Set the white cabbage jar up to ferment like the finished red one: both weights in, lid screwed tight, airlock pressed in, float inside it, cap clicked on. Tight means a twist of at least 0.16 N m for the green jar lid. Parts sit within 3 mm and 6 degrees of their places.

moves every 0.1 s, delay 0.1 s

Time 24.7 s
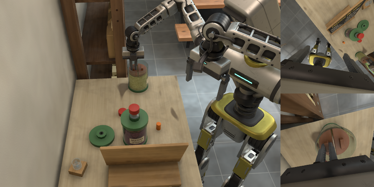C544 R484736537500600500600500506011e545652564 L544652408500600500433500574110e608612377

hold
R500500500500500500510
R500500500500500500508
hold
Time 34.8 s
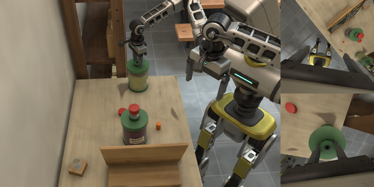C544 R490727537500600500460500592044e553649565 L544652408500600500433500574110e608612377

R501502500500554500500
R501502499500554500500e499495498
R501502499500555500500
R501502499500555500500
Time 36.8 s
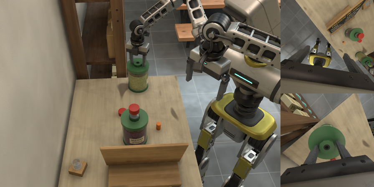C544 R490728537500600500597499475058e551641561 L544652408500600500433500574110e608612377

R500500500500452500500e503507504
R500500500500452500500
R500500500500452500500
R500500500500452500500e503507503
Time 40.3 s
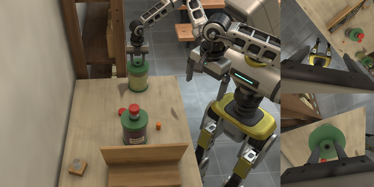C544 R490728537500600500600500499046e550643562 L545652408500600500433500574110e608612377

R499501501500498500500
hold
hold
hold
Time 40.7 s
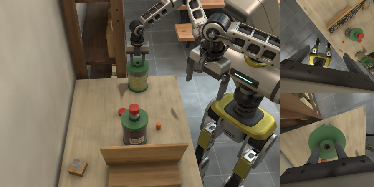C544 R490728537500600500600500500046e550642562 L544652408500600500433500574110e608612377

hold
R500504500
R500506500500501500500
R499507500500504500500
R499507500500506500500
R499507500500505500500
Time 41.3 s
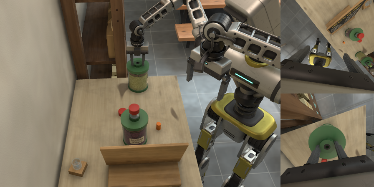C544 R490728537500600500600500498046e550642562 L545652408500600500433500574110e608612377

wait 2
R500504500
R500501500500504500512
R500500500
hold
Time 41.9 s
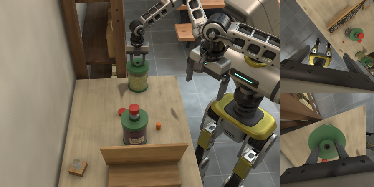C544 R490728537500600500600500496058e550642562 L544652408500600500433500574110e608612377

R500499500
hold
hold
hold
R500491500
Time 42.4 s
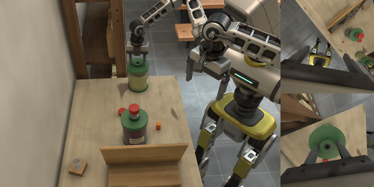C544 R490728537500600500600500494058e550642562 L544652408500600500433500574110e608612377

R499481500
R493476502500499500500
R487477503500498500500e499502501
R486484502499498500500
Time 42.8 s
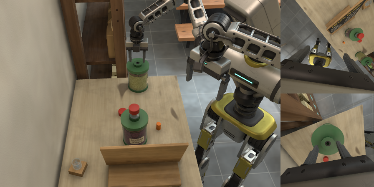C544 R489721538500600500600500494058e552640561 L544652408500600500433500574110e608612377

R487491502499498500500
R491496501
R495498500
hold
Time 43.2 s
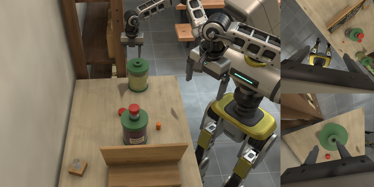C544 R484716538500600499600500497058e549642561 L544652408500600500433500574110e608612377

hold
hold
B501500503
B502500512
R500500500 B504500525
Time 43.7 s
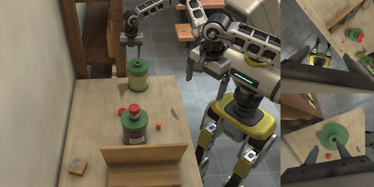C544 R483716538500600499600500497058e549642561 L544652408500600500433500574110e608612377

R499500499 B506500538
B508500549
L500500499 B509501558
R500500499501499500500 L501500499 B510501565
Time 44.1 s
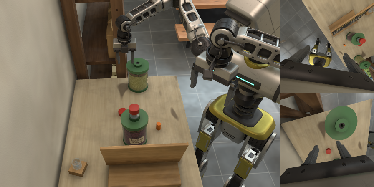C544 R473716522500600499600500508058e536642552 L549652400500600500425500566110e615612376

B511501571
B512501575
B512501576
B512500574
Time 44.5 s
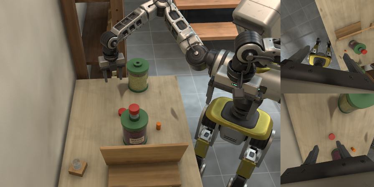C544 R461716488500600500595500530058e515642530 L560652384500600500413500549110e631612375

B511500569
R500500500 B510501563
B509501555
B507500545
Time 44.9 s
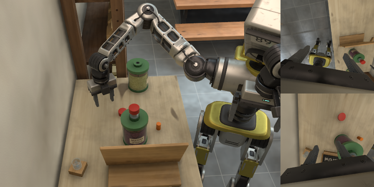C544 R455716451500600500587500549058e500642505 L575652371500600500404500529110e645612377

R500500501 B505500534
L499500501 B503500521
R500500502 B502500508
R500500502 L499500500
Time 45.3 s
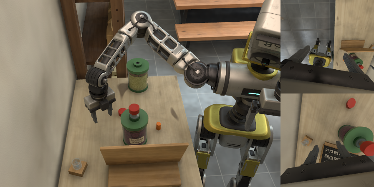C544 R455716433500600500581500558058e494642491 L583652366500600500402500519110e652612380

hold
hold
hold
R500500500500501500500
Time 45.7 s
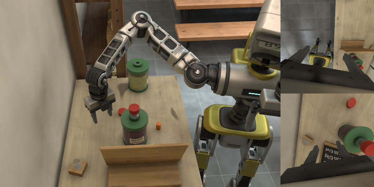C544 R455716433500600500581500558058e494642491 L583652366500600500402500519110e652612380

hold
hold
R492506492500499500500
R483513483500497500500
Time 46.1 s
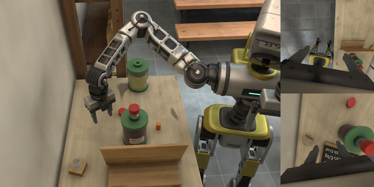C544 R455716433500600500582500558058e494642491 L583652366500600500402500519110e652612380

R473521473500496500500
R466527467500495500500
R463531463500493500500
R463533463500493501500
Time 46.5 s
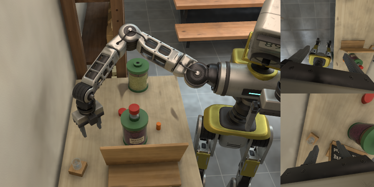C544 R443726421501600500577499563058e484649480 L583652366500600500402500519110e652612380

R466535466500494501500
R470535470499495501500
R479530478499496501500
R487523487
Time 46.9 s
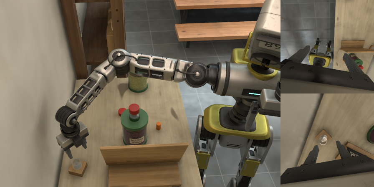C544 R429741407501600500572500570058e474666462 L583652366500600500402500519110e652612380

R494514494500499501500
R498507498
hold
R500501501
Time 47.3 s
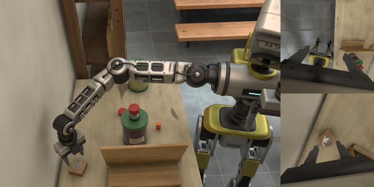C544 R426747404500600500571500571058e473672456 L583652366500600500402500519110e652612380

hold
R500500500
R500501500
R500510500
R501520500
